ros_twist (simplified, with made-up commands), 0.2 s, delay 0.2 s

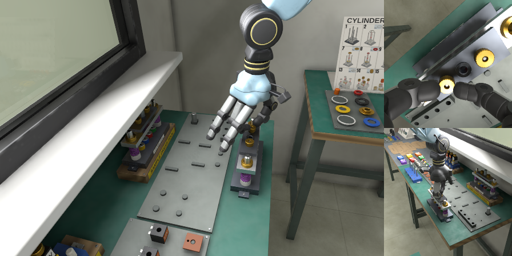R 728 -71 119, 0 0 -100, 54 84 0, 15, tips 0 -22 158, 30 120 161, 0 17 160, -30 119 161. Camera 611 511 561, 37 -71 -60, -90 -42 -7

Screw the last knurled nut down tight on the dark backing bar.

twist: {linear: {x: 0.000, y: -0.009, z: 0.001}, angular: {x: 0.03, y: -0.03, z: -1.92}}
gripper: {position: 0.000}
thumb: {thumb_x: 0.000, thumb_y: 0.009, thumb_z: -0.004}
index: {index_x: 0.000, index_y: -0.016, index_z: 0.013}
middle: {middle_x: 0.000, middle_y: -0.014, middle_z: -0.005}
ring: {ring_x: 0.000, ring_y: -0.012, ring_z: 0.009}
